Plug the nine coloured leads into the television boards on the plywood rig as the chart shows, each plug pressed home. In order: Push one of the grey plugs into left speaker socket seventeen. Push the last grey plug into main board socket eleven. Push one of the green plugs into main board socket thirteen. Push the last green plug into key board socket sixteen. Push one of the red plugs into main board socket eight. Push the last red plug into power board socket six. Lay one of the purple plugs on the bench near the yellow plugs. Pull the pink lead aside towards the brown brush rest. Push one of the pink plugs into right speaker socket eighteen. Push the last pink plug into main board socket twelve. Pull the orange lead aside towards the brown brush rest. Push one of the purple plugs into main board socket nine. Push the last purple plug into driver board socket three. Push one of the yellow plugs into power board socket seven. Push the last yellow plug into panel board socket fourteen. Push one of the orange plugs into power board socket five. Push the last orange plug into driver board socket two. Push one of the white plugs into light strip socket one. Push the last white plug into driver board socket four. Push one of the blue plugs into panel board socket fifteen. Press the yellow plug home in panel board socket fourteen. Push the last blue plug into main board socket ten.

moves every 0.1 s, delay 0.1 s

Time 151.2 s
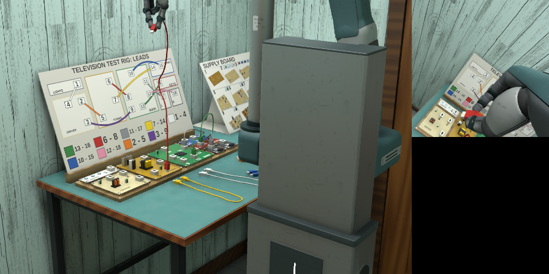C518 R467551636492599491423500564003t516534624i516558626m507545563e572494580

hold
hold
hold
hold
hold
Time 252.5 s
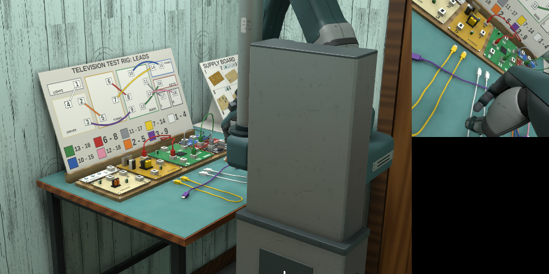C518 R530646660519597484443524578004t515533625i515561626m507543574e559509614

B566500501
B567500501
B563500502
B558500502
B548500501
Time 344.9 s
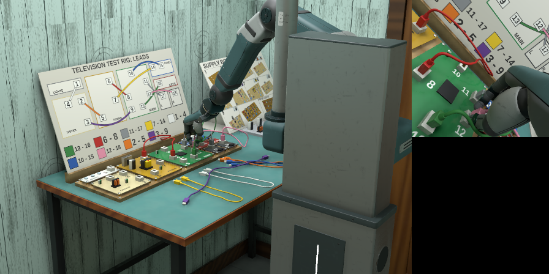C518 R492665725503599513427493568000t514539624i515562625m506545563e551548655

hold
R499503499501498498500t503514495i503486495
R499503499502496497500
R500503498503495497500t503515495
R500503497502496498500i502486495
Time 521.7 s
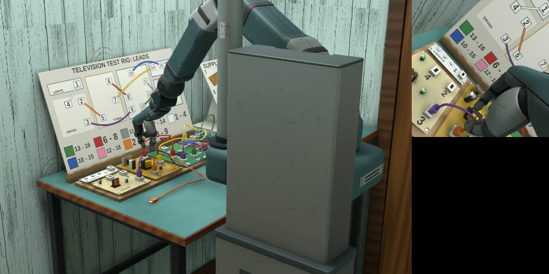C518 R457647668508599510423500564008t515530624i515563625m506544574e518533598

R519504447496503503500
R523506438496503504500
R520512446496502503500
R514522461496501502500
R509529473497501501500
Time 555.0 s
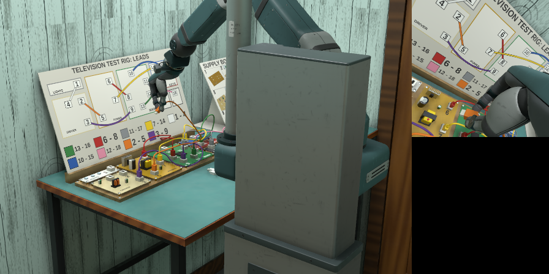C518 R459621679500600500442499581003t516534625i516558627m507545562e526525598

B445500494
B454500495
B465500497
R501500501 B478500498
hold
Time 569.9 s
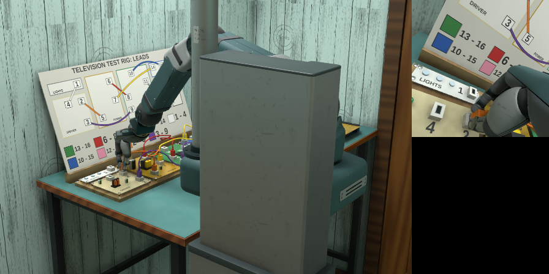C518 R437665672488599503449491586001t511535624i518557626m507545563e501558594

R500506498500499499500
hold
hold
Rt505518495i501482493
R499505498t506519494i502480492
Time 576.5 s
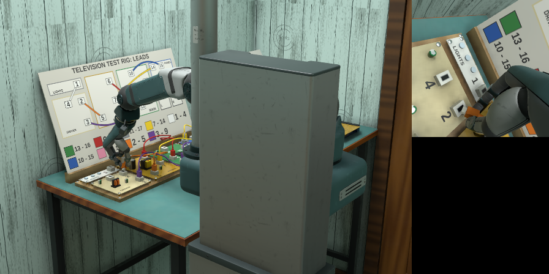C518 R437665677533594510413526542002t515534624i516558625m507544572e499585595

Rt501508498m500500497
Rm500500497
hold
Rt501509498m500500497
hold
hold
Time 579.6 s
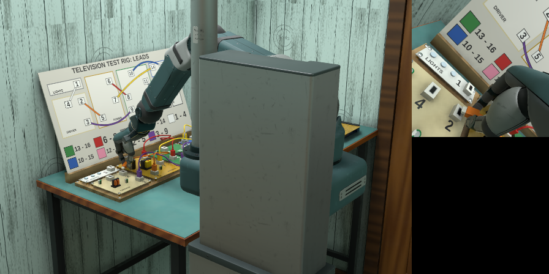C518 R440663675503599515429491570002t515535624i516558626m507545563e502557594

R499493496
R499496494500499500500
R499498495
hold
R500500499
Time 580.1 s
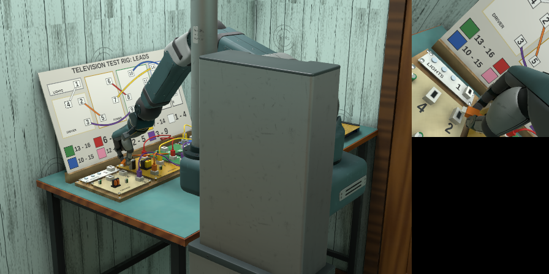C518 R439661673503599515429491570002t515535624i516558626m507545563e502555593

hold
R501501501
R506504509499502500500
R511508517499503500500
R509509514
R504510505500501500500
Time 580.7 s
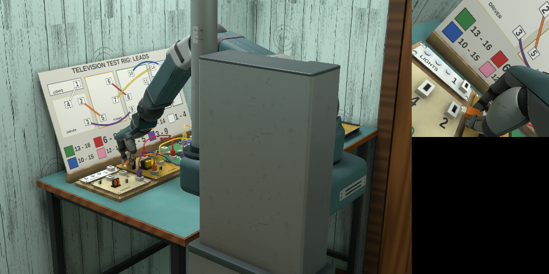C518 R442664677503599514431492572002t515535624i516558626m507545563e503559595

R501509500
R501508500
R500506500
hold
R498499497
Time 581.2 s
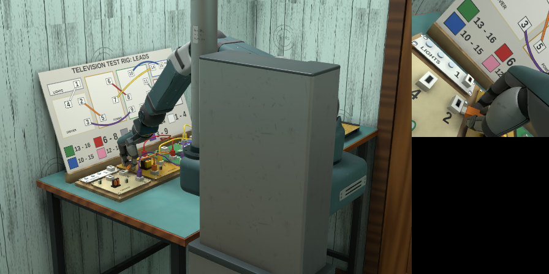C518 R442667677503599514431492572002t515535624i516558626m507545563e503562596

R497496495500499500500
R497496495
R497496496
R497497496500499500500t504512496
R497497496
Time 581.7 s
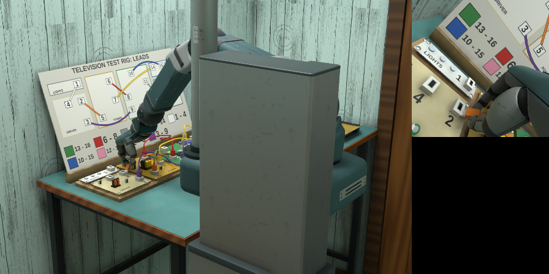C518 R441666676503599515430492571002t514535624i516559626m507545563e502560595

R497497496
R497497496
R497498497
hold
hold
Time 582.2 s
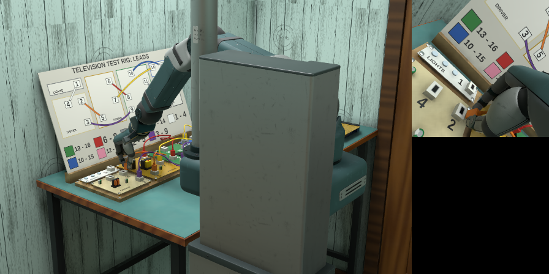C518 R440665674503599514430492571002t515535624i516559626m507545563e502559594

hold
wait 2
Rt503516495i502484494
Rt504517494i503483493
R500497500
R500495500
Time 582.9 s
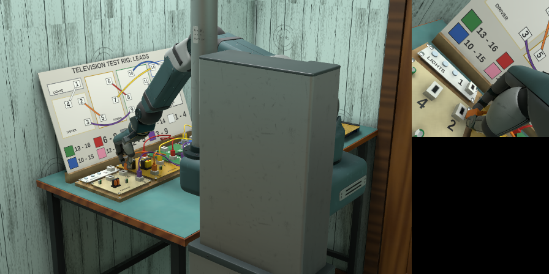C518 R439664675503599514430492571001t515535624i517558626m507545563e502558594

R500492499
R500491498
R498494496500499500500
R497498495
R498500496
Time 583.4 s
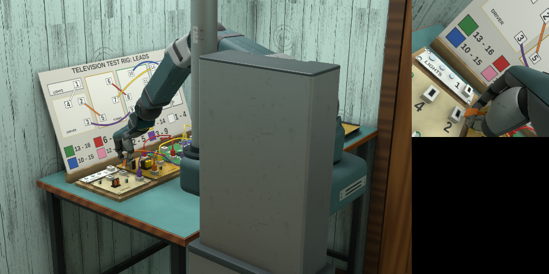C518 R439662673503599514429492570001t517535624i518558625m507545563e501556593

hold
hold
hold
hold
R501502500502500501500
R502504500t502515495i501485495
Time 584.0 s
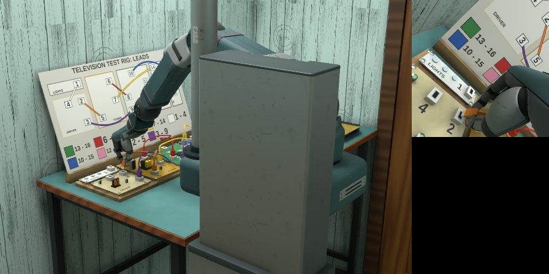C518 R439662673502599516429490570002t517535624i518558625m507545563e501556593

R502505501502500501500t502514495i501486495
R500504503t502513496i501487495
R499504503i501487495
R499503502
R500502499i501488496
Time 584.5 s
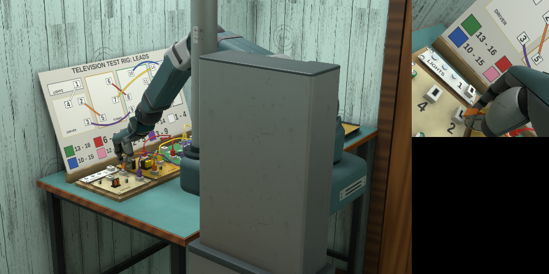C518 R439664674501599517429489570002t517535624i516558625m507545563e501558594

R501501497t501512496
R499501496
R497500495500499500500
R496500495
R496500495500499500500
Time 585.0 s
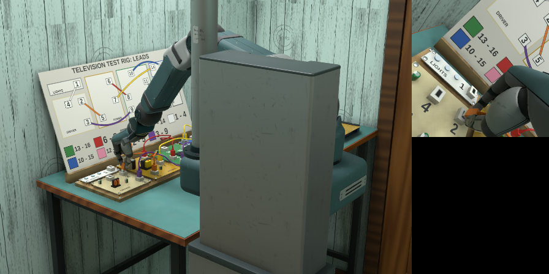C518 R438664672501599517429489569002t517535624i516559626m507545563e501557593

R497501495
R497501495500499500500
R497500497
R498500499
R501500500t500511497
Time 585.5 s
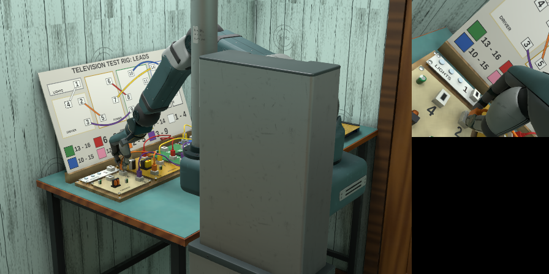C518 R437664671501598517428489568001t517535624i516558626m507545563e500557592

R502500500
hold
hold
R500501500
hold
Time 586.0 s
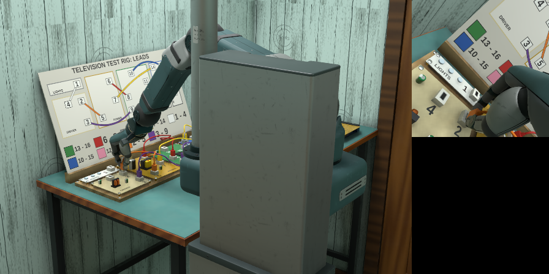C518 R437664671501598517428489568002t516535624i516559626m507545563e500556593

hold
hold
hold
R499501501498503502500
R499501502497504503500t501513496i502486495
R500501501499501500500
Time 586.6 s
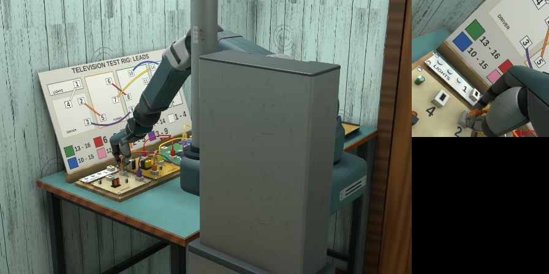C518 R437664671500599515430489571002t515535624i516558626m507545563e500557593

R501502499502497498500
R501502499500500500500
R500502500497505503500
R500503502497503501500
R499503502500498498500
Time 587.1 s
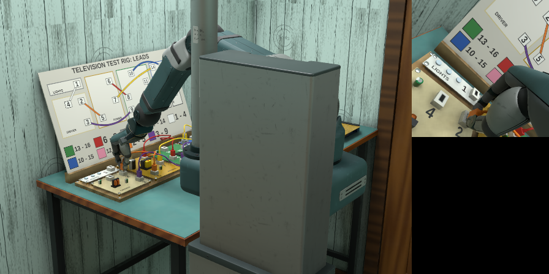C518 R437664672499599514432489572002t515535624i516558626m507545563e501557593

R500503500502496497500
R501504498502496497500
R501504499499500499500
R500504501497503501500
R500504501498503502500
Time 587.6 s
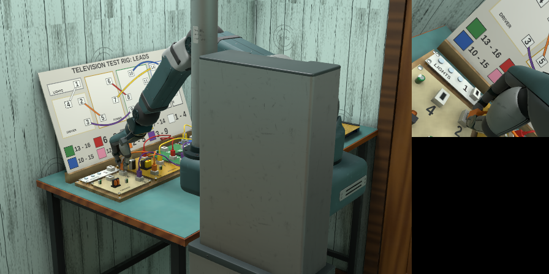C518 R437664672501599514430491571002t515535624i516558626m507545563e500558593

R501504500499502501500
hold
hold
R500504500
hold
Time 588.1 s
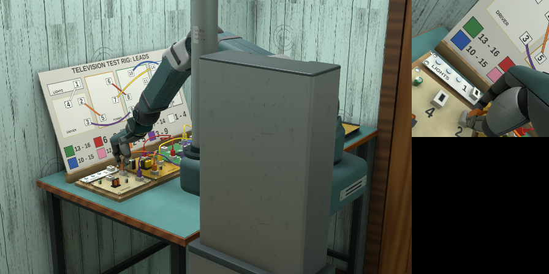C518 R437664672500599513431490572001t515535624i516558626m507545563e500558593

hold
hold
Rt503513496
hold
R500505500500499499500t504516495i503484494
R499505499502496497500t503516494i503483493
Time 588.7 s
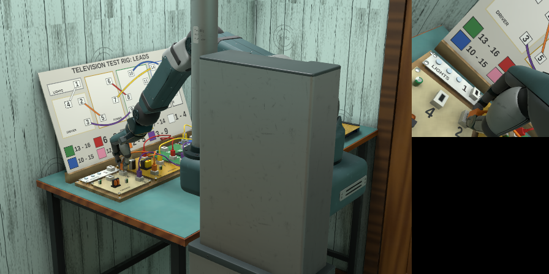C518 R437664672501599514431491572001t515535624i516558626m507545563e500558593

R498506499502495497500
R500506499500499499500
R502507499499502501500
R503507500500500500500
R502507499501498498500
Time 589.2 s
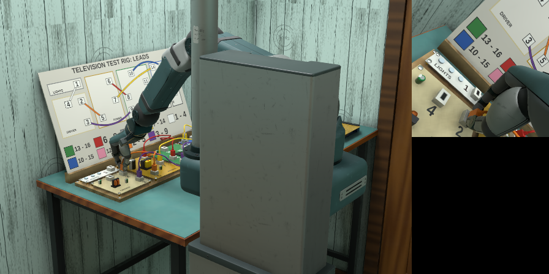C518 R437665672502599515429490569001t515535624i516558625m507545563e500558593

R500507500499500500500
R499508500498502501500
R499508500499500500500
R500508500500498499500
R501508500500499499500t502517494
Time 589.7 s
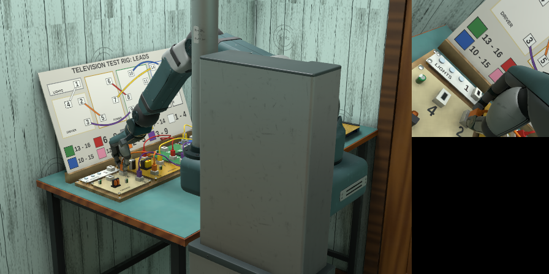C518 R437665672502599515428491569001t515535624i516558625m507545563e500559593

hold
hold
R501507499
R501506500
R500504501
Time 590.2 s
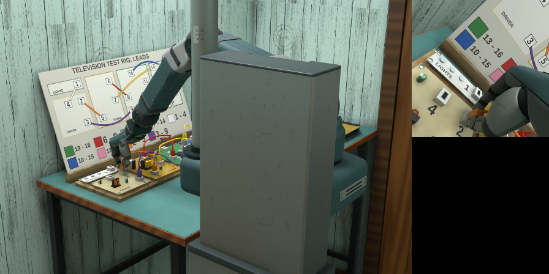C518 R437665672502599516428491569001t515535624i516558625m507545563e500559593

R500503502
R500503502501499499500
R500504502
R501504501500500500500
R502505500498502501500
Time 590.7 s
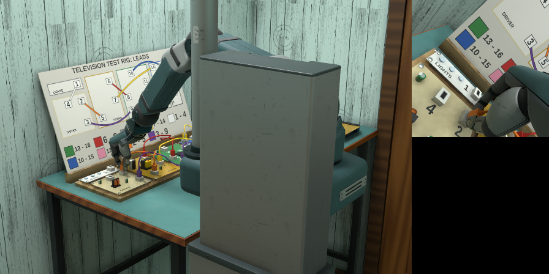C518 R437665672502599516428491569001t515535624i516558625m507545563e500559593

R502505499498503502500
R501505498498502501500
R500506498500499499500
R499506498501498498500
R499506500501497498500
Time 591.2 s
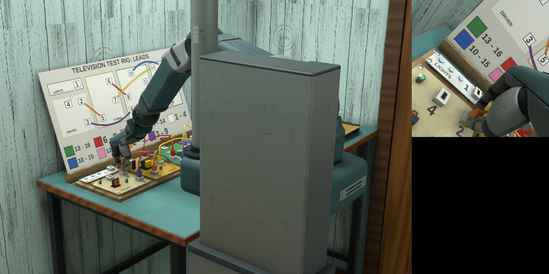C518 R437665671502599515428491569001t514535624i516558625m507545563e500559593

R499506502
R501507502500500500500
R502506501499502501500
R502506499498503502500
hold
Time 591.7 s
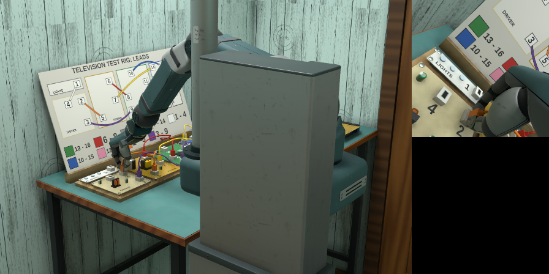C518 R437666672502599515429491570001t515535624i516558625m507545563e500559593

R501506499500500500500
R500506500500499499500
R500505500500499499500
hold
hold
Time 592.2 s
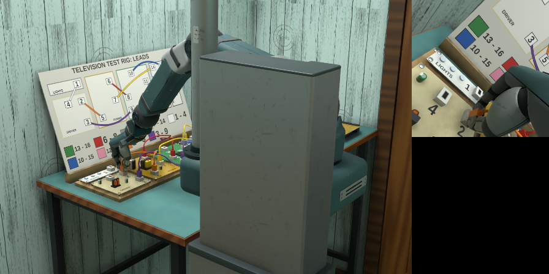C518 R437666672502599515429491569001t514535624i516558625m507545563e500559593

R500504500t503516495i503484494
R500502500t502514496i502486495
Rt502513496
Rt502512497i502487496
Ri502488496
hold
Rt502509497i502491497
Rt501503499i501497499
Rt500499500i500501500
Rt500497500i499503500
Rt500496500i499503500
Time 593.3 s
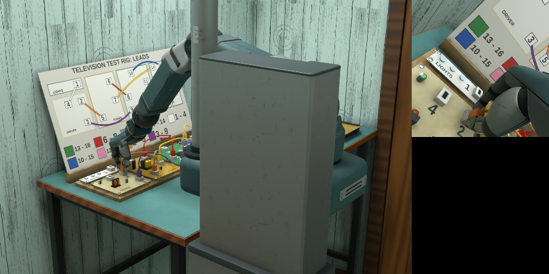C518 R437666672502599515429491569004t514534624i516560626m507545563e500560593

hold
Rt500499500i500502500m500500501
Rm500499506
R499499499t501500500i500501500
R496494495500499500500m499499511
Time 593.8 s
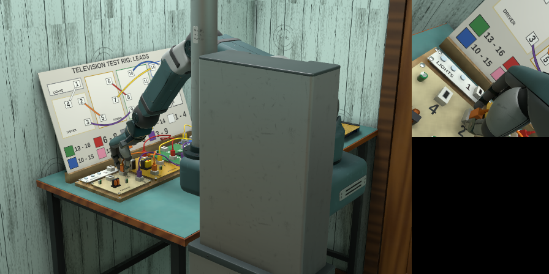C518 R437666672502599515429491569008t514531624i516563626m507544566e500559593

R493487490500498499500m499500509
R492478489499498499500m499501507
R493470490498498498500m500500502
R494461494496499497500
R496458497494499495500m500500499
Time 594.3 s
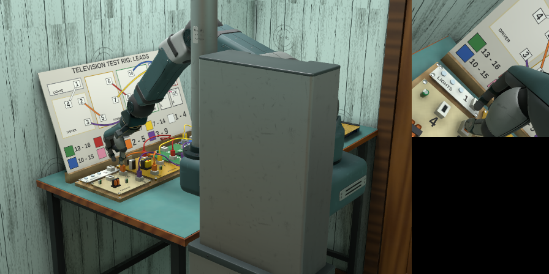C518 R433654667504599512426495567008t515531624i515563626m506544575e500550589

R498472499m500500499
R499489499
hold
hold
R522500509494515506500t500497500i500502500
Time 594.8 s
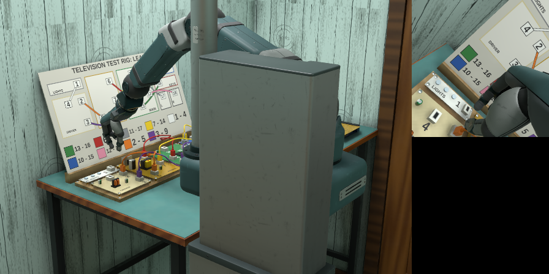C518 R433647667507599508427499568008t515531624i516563626m506544574e500547588

R545501518489530512500
R558501523488538517500
R558501521490537518500
R557501520492536519500
R558502520495535520500
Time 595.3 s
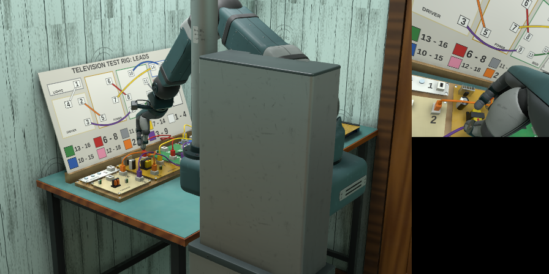C518 R460648676474597496483500599011t515528624i516565626m506544574e513539593

R559503519498533521500
R559503518500531521500
R558504518502528520500
R558504518504526520500
R557504517506524519500
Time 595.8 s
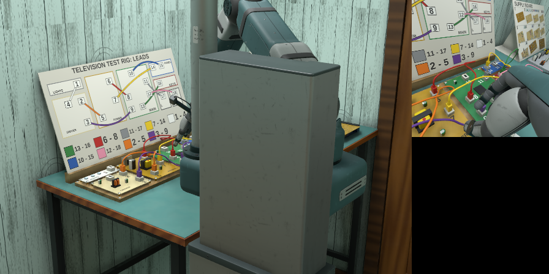C518 R485648685446582517530500595011t515528624i516565626m506544574e526537597

R555505516507522519500
R549510515508518516500
R542516512508515513500
R531522509506510510500
R523528507505507507500
